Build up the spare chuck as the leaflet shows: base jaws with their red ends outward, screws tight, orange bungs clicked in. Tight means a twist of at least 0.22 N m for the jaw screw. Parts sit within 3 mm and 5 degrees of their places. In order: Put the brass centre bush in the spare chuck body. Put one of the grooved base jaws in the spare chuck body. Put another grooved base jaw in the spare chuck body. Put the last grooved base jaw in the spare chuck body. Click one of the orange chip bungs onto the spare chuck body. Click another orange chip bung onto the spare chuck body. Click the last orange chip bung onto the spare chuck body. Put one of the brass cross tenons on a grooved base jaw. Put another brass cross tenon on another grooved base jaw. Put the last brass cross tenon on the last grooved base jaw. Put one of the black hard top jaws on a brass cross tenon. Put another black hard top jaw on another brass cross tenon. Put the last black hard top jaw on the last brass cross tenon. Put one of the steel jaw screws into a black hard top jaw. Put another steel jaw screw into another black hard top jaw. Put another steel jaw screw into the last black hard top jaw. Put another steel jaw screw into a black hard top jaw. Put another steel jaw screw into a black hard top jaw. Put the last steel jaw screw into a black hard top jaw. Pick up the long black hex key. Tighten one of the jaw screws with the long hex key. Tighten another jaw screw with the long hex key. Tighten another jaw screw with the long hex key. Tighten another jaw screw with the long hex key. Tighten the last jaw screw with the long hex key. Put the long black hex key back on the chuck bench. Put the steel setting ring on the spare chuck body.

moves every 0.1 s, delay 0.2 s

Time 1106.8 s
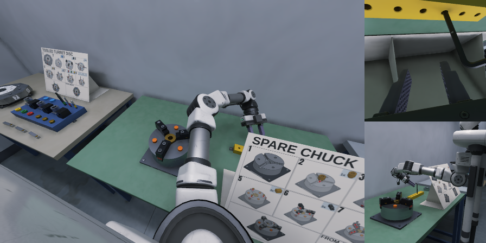C545 R596624336508560421600499509040e519570329

R524486504532543489500
R530493500529542485500e510475488
R533498495526540483500e497494499
R529501493519532484500e490506505
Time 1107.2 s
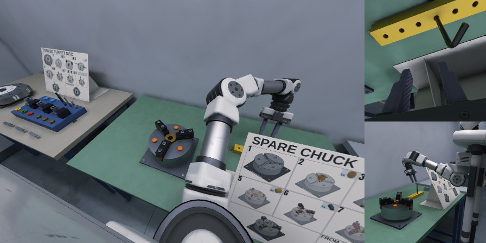C545 R603617337479590461587499450038e533553322

R522502493512522487500e490509506
R511502496506511493500e494506504
R504501498502504497500
hold
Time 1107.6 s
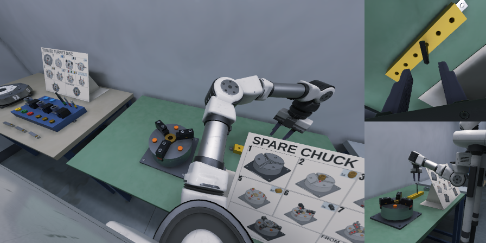C545 R614617334489599492559500419038e531553323

R500500500
R500500500
R499503499
R497507498500500499500
R495513498501500498500
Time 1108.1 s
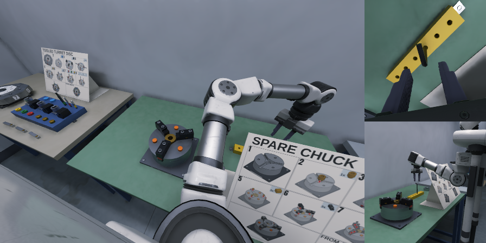C545 R614618334490599493558500418038e531554323

R494516498501499498500
R496518499
R499518499500500499500
R501517499
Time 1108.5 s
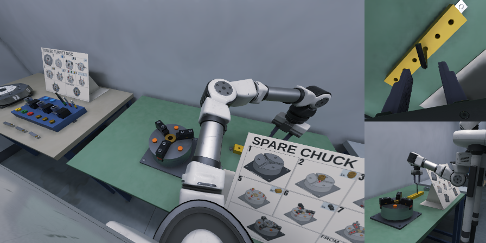C545 R613622334492599494558499419038e527555324

R500515500
R500512500
R500509500
hold
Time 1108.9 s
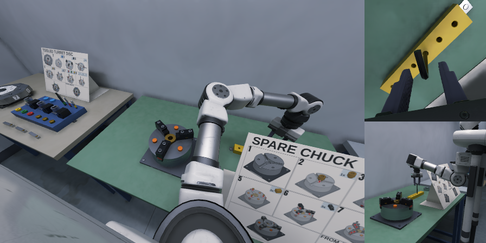C545 R612629333493600494558499419038e527558325

hold
hold
hold
R501500500500500500462
hold
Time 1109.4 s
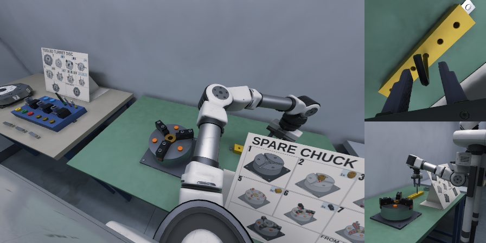C545 R612631333493600494558499419038e527560326

R500500500
hold
hold
hold
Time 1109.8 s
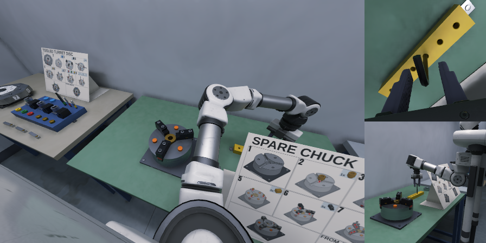C545 R612631333493600494558499419031e527560326

hold
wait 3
R500497500
R501492501
R501485501
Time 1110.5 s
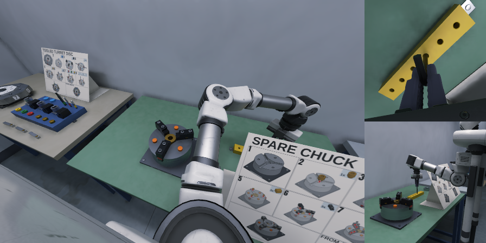C545 R612631333493600494558499419008e527560326

R501479501
R499471501500498500500
R494465501500494500500
R481465502500481500500e478488500
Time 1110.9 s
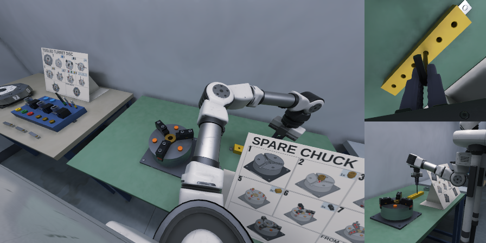C545 R613626334493600494558499419008e527557325

R467469504500468500500e462488502
R454475507500456500500e447493503
R447478507500449500500e440498502
R444482507500445500500e438500498
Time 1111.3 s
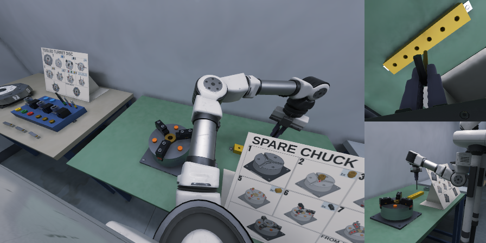C545 R606612335495600492577499436008e518551325

R445483507500444500500e440499494
R447483507500444501500e443497489
R448484506500444501500e447498486
R449486506500444501500e449499483
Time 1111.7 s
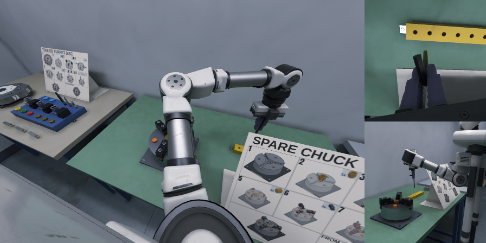C545 R584604338502600492600499506008e493550323

R449487506501444501500e452500481
R451488506500444501500e456498479
R452489505500444501500e461494476
R454490505500444501500e464498477
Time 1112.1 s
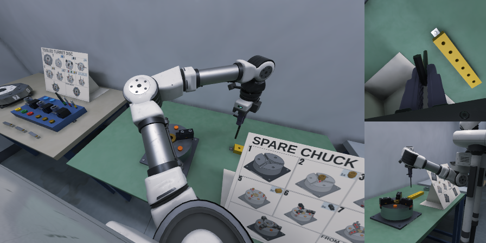C545 R562598340506600496565499576008e472549316

R455491505500444501500e468495475
R457492505499444501500e472499478
R459492504499444501500e475496477
R461493504499445501500e478493476
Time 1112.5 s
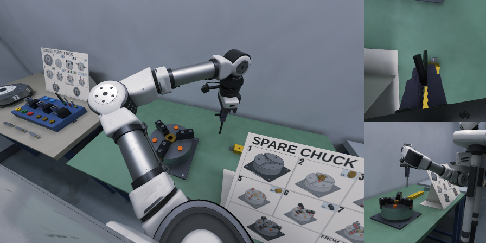C545 R543593342506600501491499600008e456548306

R462494504499445501500e481495478
R464495503499444501500e484493478
R466496503499444501500e485497481
R468496502499444501500e487498483
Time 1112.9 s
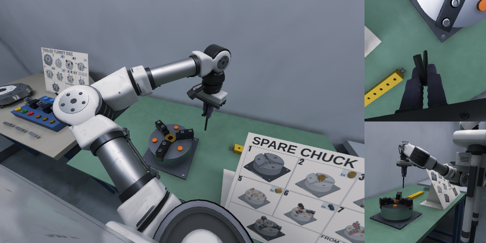C545 R526591344503600503422500563008e447546296

R471497502499444500500e489494482
R474497503499444500500e490498486
R476498502499445500500e492498487
R478500502499445500500e492504491
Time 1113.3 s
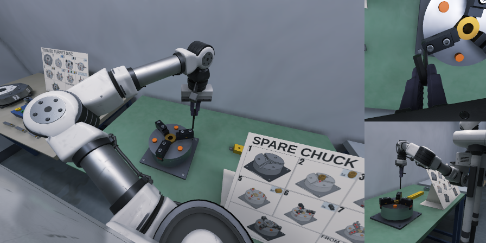C545 R513589344500600503401500488008e442545288

R480500502500444500500e493500490
R483500502500444499500e493505494
R486500502500445499500e495501493
R489501502500445499500e496502495
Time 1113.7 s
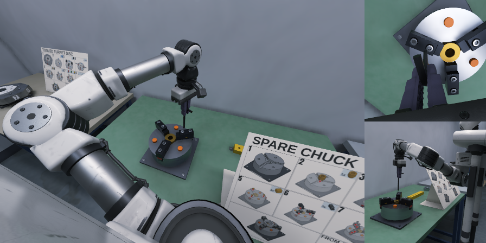C545 R504589345499600501439500421008e438545284

R491501502500448500500e498500496
R495501502500459500500e499498496
R497501501500472499500
R499500500500485499500
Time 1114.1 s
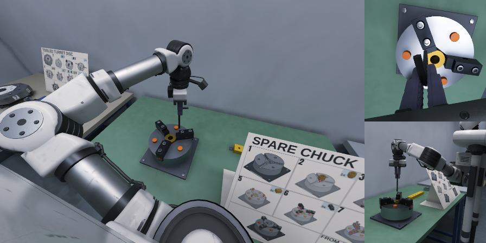C545 R499589346499600500512500401008e436546282

R499500500
hold
hold
R504501499
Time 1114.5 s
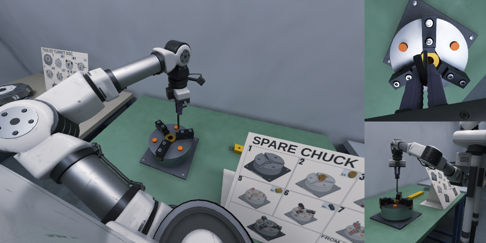C545 R498589346500600500538500407008e437544280

R507502497
R511504496
R512506496500501500500
R508507498
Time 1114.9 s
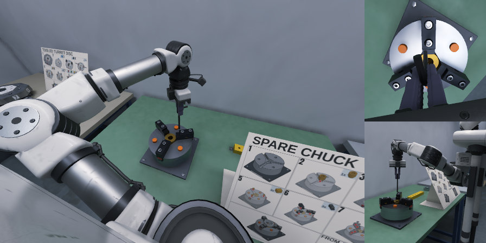C545 R499590346500600500538500407008e437544281

R503506499
hold
R501501500
hold
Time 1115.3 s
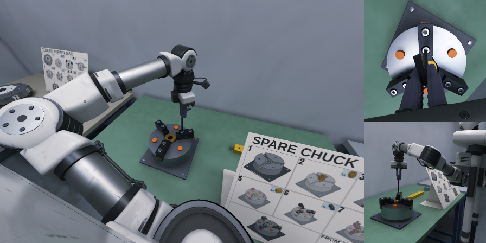C545 R502592345500600500537500407008e437544282

hold
R499500501
R499500502
R499502503500500499500
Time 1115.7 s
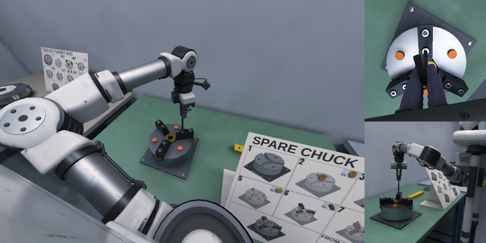C545 R503593345500600500537500407008e437544282

R500503502
R499504501
R500504500
hold
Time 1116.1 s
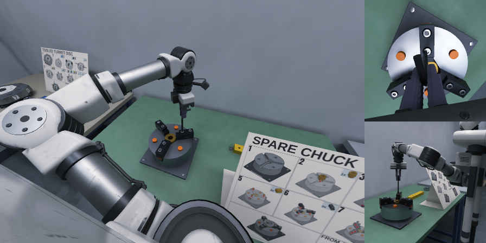C545 R502593346501600500537500407008e437545282

hold
R500502500
R500500500
R500498498
R501497497
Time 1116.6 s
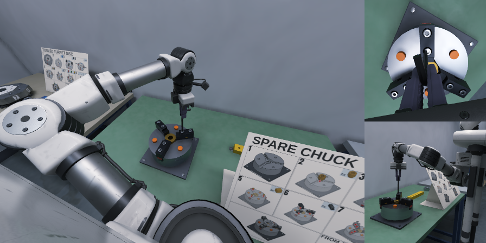C545 R502593346501600500537500407008e437545283

R501499497
R501502499
R500504500
R500504500
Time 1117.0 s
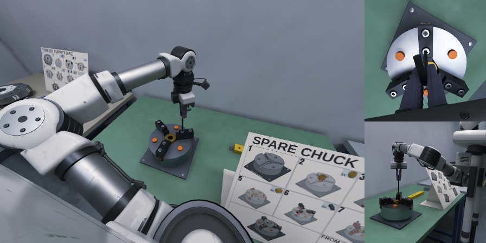C545 R503593345501600500537500407008e437545282

R500504500
hold
hold
R500501500
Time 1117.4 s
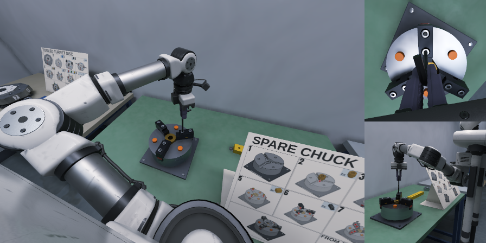C545 R503593345501600500537500407008e437545282

R499498500
hold
R500500500
R500503500
R500505500
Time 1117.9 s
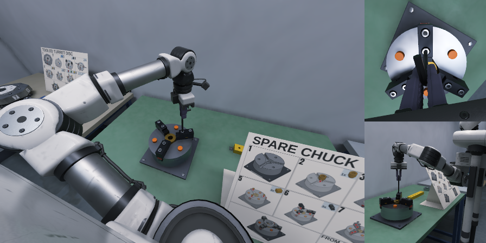C545 R502593345501600500537500407008e437545282

hold
hold
hold
R500500499500516501500
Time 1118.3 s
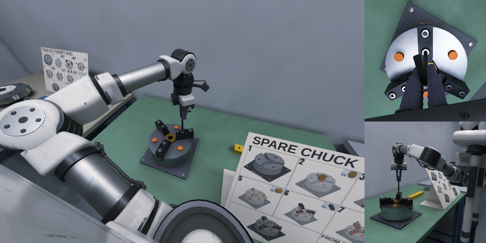C545 R502594345501600500537500407008e437545282

R500501499500534501500
R500501499500549500500e495522509
R499501498500555500500
R499501498500559500500
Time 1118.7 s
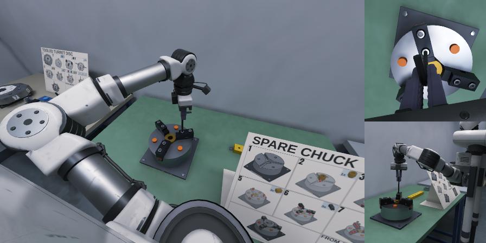C545 R503595345500600500507500400008e436547283

R499501498500560500500e498508502
R498501499500560500500e499503500
R498500499500559500500e499497497
R498500499500560501500e499502499
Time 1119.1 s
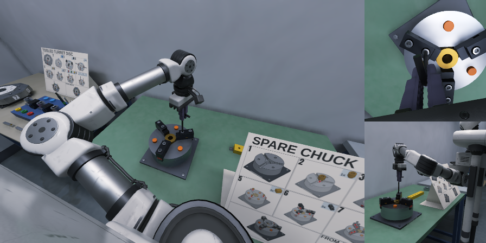C545 R502595344500600500430500428008e435555286

R498500500500560501500e500497498
R498500500500560500500e499501499
R498500501500560500500e499497498
R498500501500560500500e499502500
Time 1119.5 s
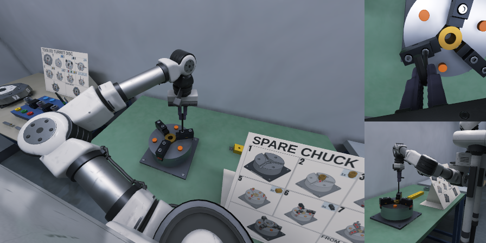C545 R501595344500600499400500505008e435555285

R498500501500559500500e500497498
R498500502500559500500
R499500502500560500500e500499500
R499500502500560501500e500501501
